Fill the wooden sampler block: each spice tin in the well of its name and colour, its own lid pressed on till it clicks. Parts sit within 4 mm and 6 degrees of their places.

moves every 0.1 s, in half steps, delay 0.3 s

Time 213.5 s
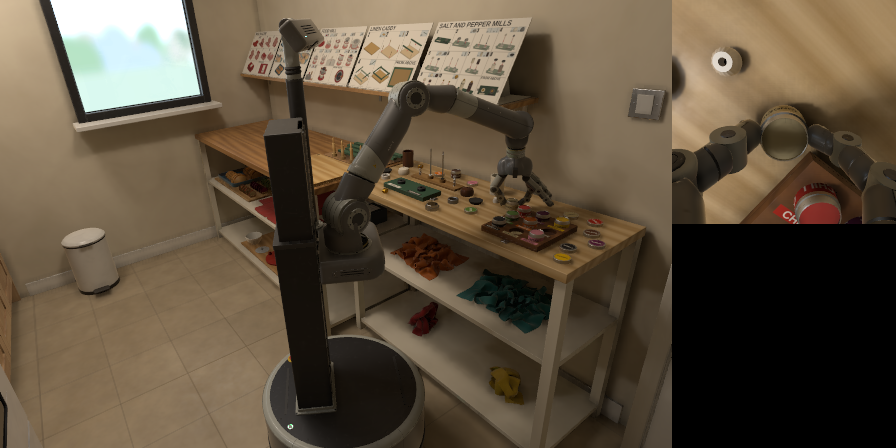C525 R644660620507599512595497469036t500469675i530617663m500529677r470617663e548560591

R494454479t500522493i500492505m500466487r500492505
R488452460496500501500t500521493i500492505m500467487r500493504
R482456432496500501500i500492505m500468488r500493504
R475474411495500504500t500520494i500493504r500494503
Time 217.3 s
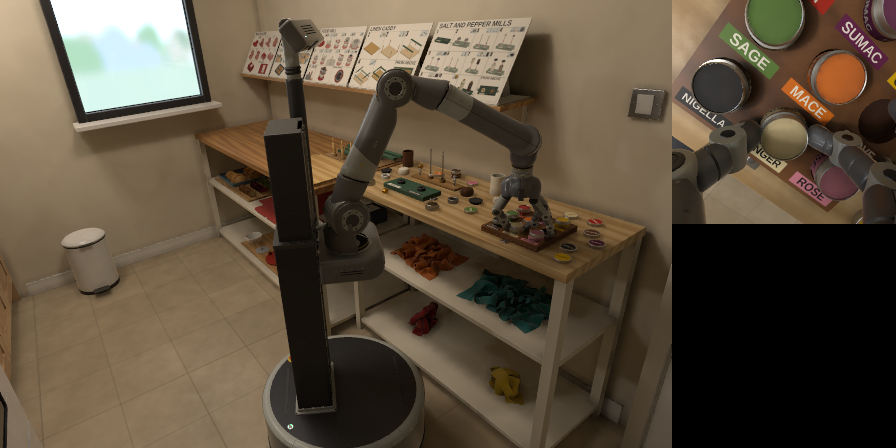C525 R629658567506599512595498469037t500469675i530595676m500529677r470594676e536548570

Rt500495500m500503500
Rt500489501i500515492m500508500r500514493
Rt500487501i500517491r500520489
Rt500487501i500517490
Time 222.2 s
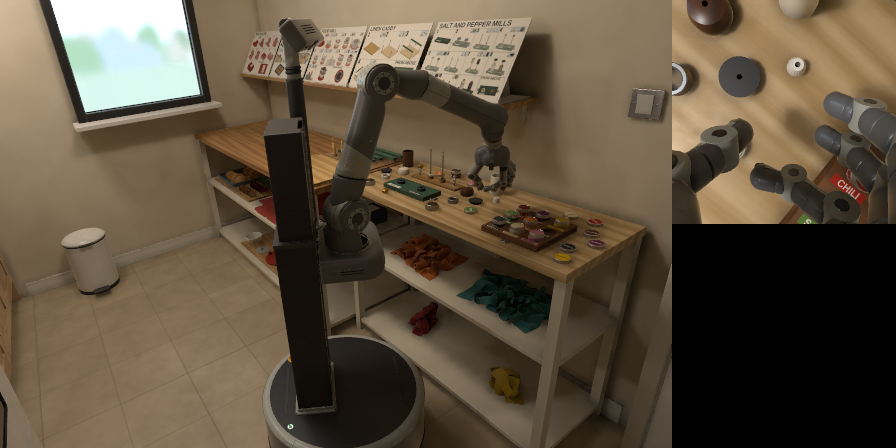C525 R625645624517592534594495467052t500461676i530541678m500537678r470483657e525544576

R492506605517500493500r500498493
R497508606517500495500r500498493
R502512604517500495500r500499493
R506514603517498493500r500499493
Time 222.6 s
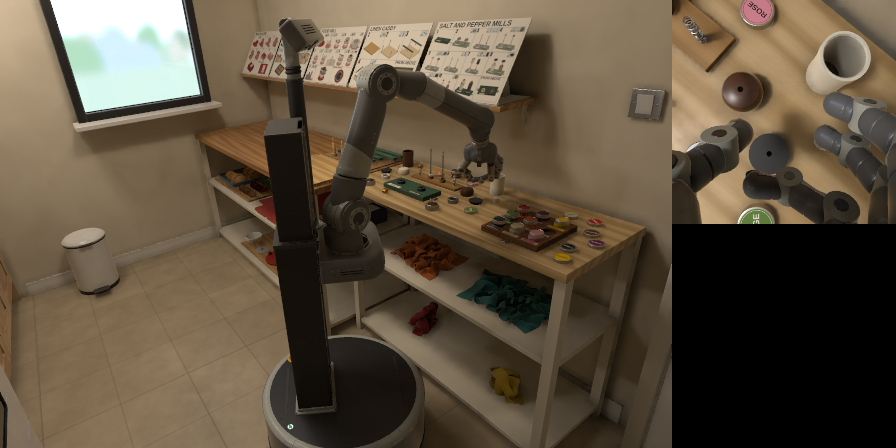C525 R623645647520587544594495467052t500461676i530541678m500537678r470479648e525545580

R513518603515498493500r500499493
R516520602515496495500
R516520602515494495500
R513516596513492496500r500500499
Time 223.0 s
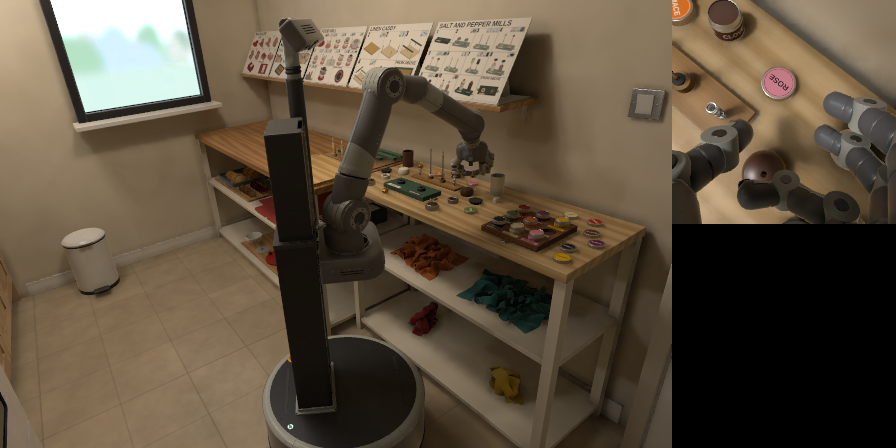C525 R622648671523581555594496467052t500461676i530541678m500537678r470477639e530549587

R498510584510490499500
R487506567508488500500
R480502550506488500500
R480504537506488500500
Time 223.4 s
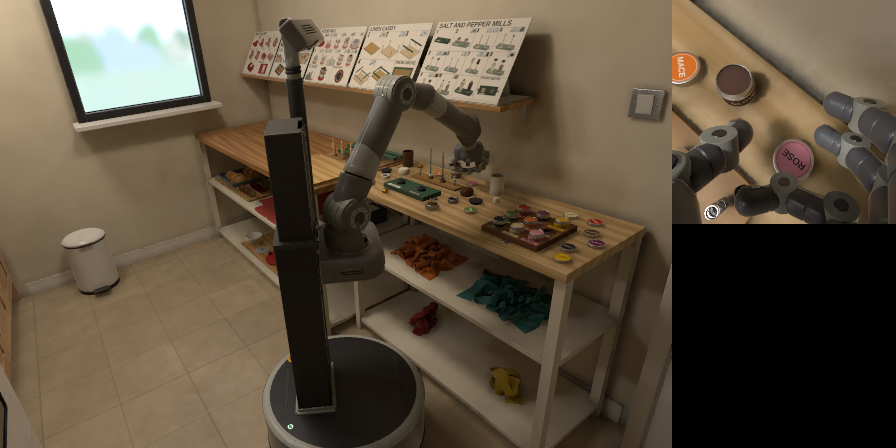C525 R625652696521574564596497472052t500461676i530541678m500537678r470476635e541558598

R480504531506486498500e509512508
R484504522504486499500e509510508
R484504517502488501500
R493502511502490499500
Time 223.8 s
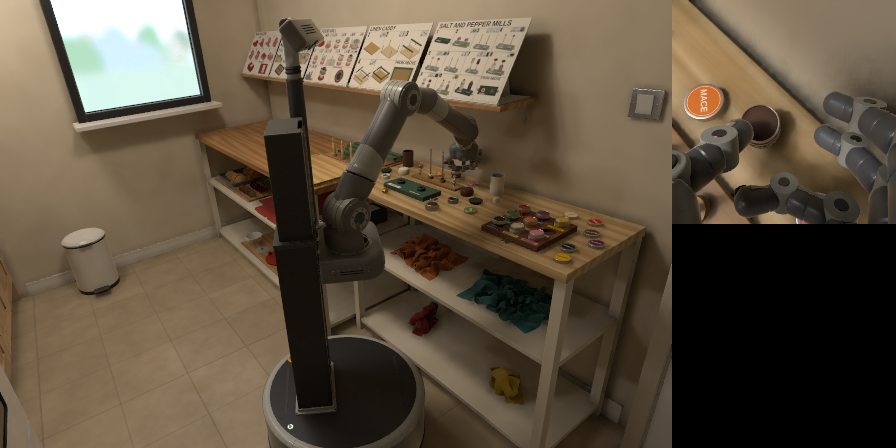C525 R620653707515571569598498481052t500461676i530541678m500537678r470476634e544561600

R494502506502492499500
R496502501502494499500
R498502501
hold
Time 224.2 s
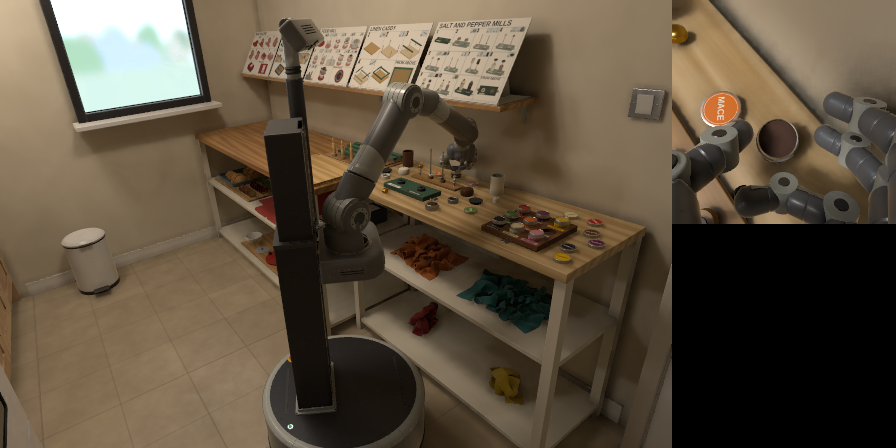C525 R618654711509570571599498489052t500461676i530541678m500537678r470476634e546563601

hold
hold
R499508498
R498518499
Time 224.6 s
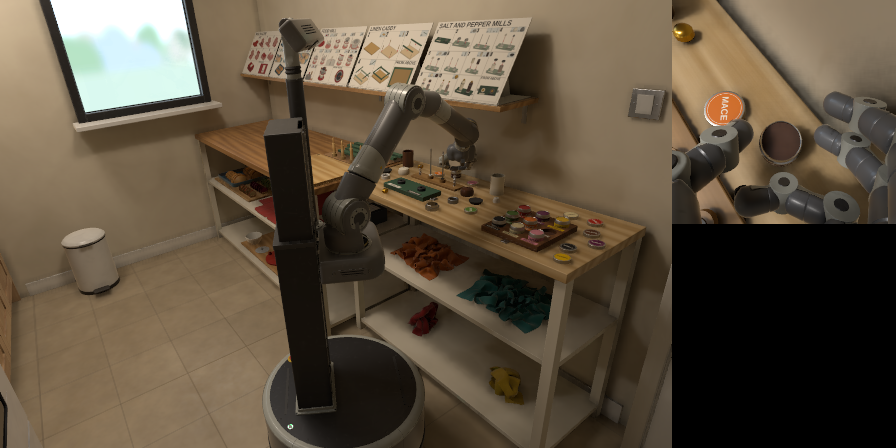C525 R617654711508569572600498491052t500461676i530541678m500537678r470476634e547563601

R500524500
R500524500
R499520498
R500514500
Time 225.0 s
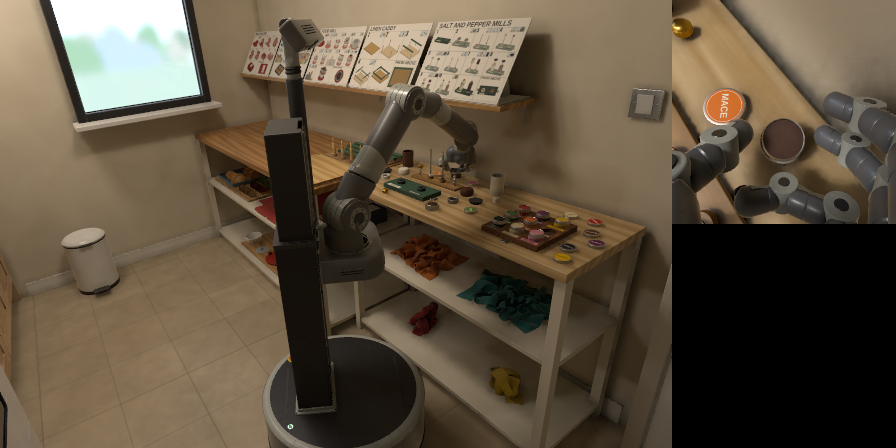C525 R617657711508569572600498491052t500461676i530541678m500537678r470476634e547563601

R500506500
hold
hold
R500500500
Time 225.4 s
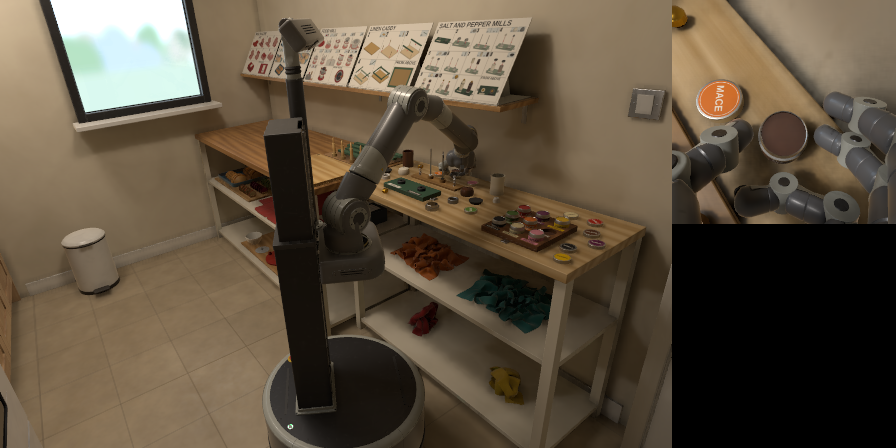C525 R617661711508569572600498491052t500461676i530541678m500537678r470476634e549565601

Rt500506500m500490500
Rm500489503
Rm500489502
Rt500503500m500487501
Rt500504499m500485499
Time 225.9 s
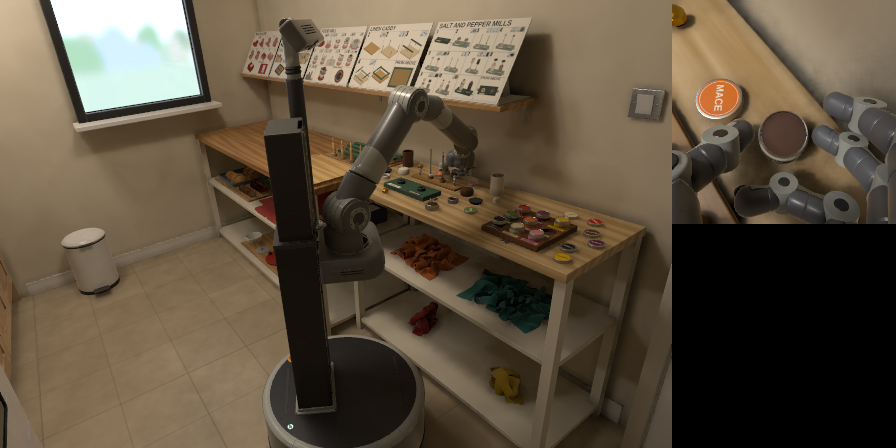C525 R617661711508569572600498491046t500463676i530541678m500532678r470476634e549565601

Rt500507498m500484498
Rt500510498m500484498
Rt500513497m500485497
Rt500516496
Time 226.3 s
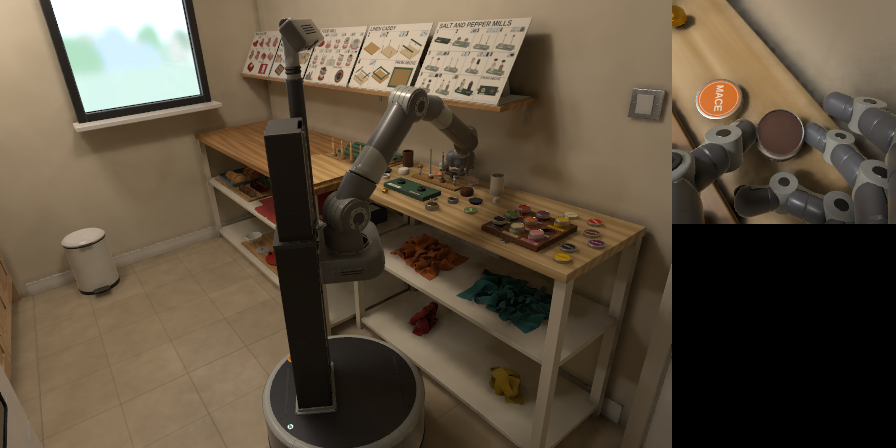C525 R617661711508569572600498491039t500464676i530541678m500526682r470476634e549565601

R499502502t500517495
hold
hold
R501502498
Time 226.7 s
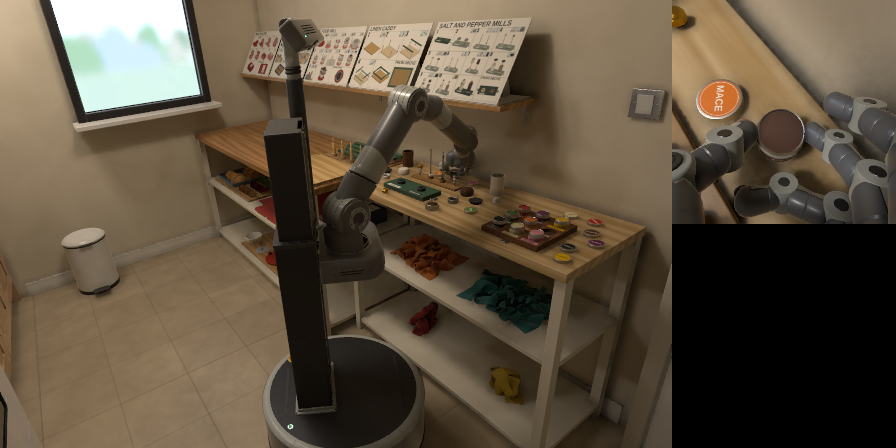C525 R617661711508569572600498491037t500467676i530541678m500528683r470476634e549565601

hold
R500500500
R502498499
R503496497
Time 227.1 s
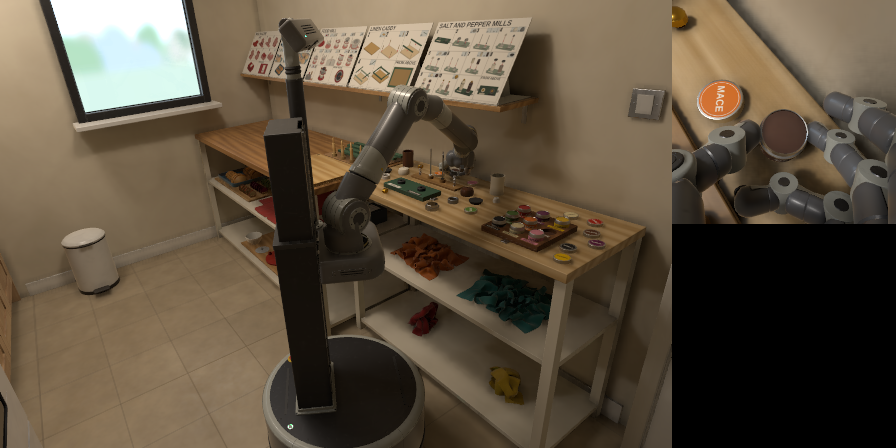C525 R617661711508569572600498491037t500468675i530541678m500529684r470476634e549565601

R506494494
R510494491502502499500
R512494486504504499500
R513494481504506501500
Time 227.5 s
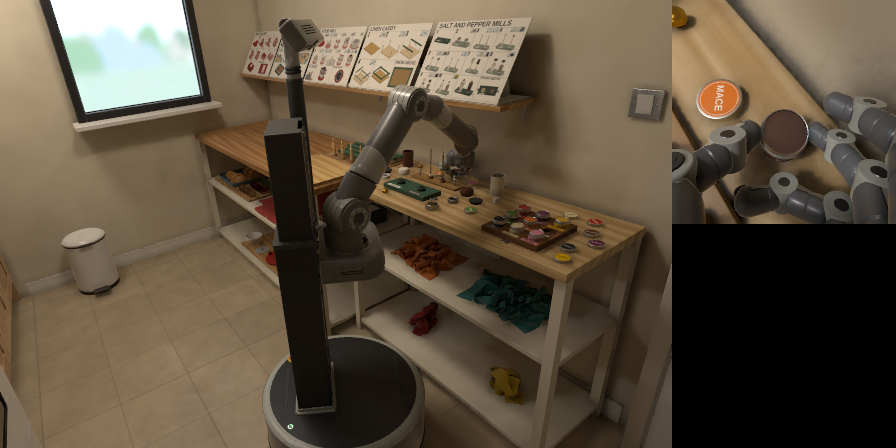C525 R617660711508569572600498491037t500469675i530541678m500529684r470476634e549565601

R514494479504506501500
R516492476504506499500
R517488468504506499500
R517482453506508500500
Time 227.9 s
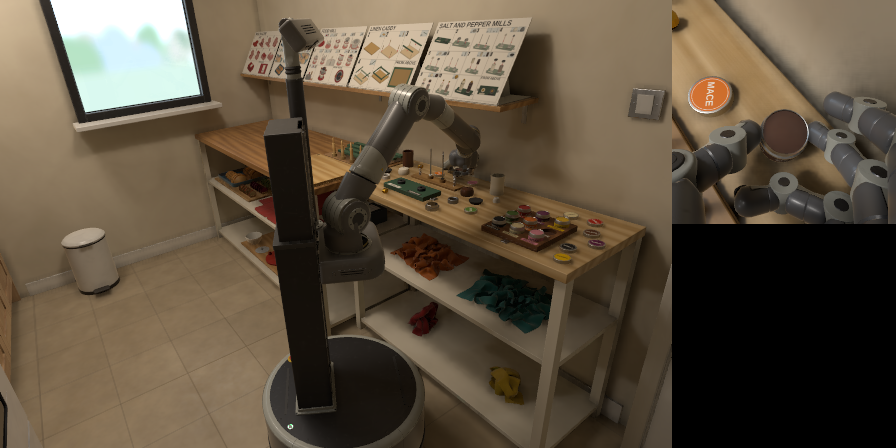C525 R620659707510568573599498488037t500469675i530541678m500530684r470476634e550564598

R520476435508510500500
R515466418508510500500
R509460405504510499500
R498456404500508500500
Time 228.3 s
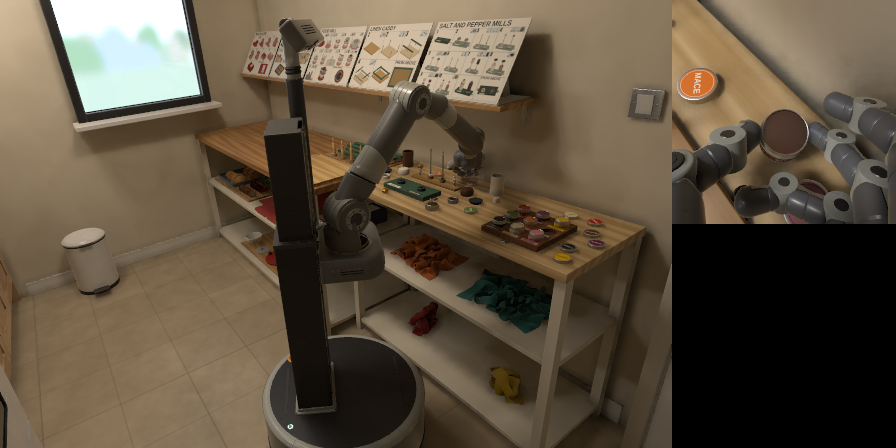C525 R624656699515564575598498482037t500469675i530541678m500530684r470476634e550561592

R492454406498506501500
R498454404496504501500
R512458402497504503500
R529472403497502503500
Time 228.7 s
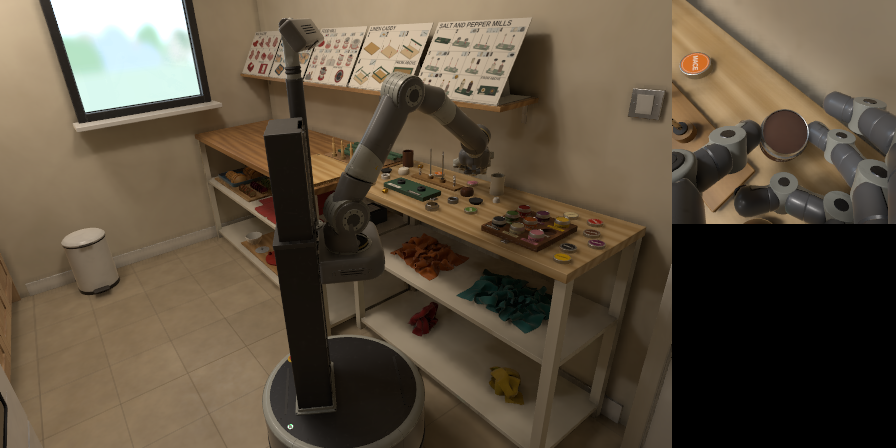C525 R625645676522562575597498474037t500469675i530541678m500530684r470476634e539551578

R542488404494500502500
R553506406494498502500
R557520412494496502500
R558538417494494502500
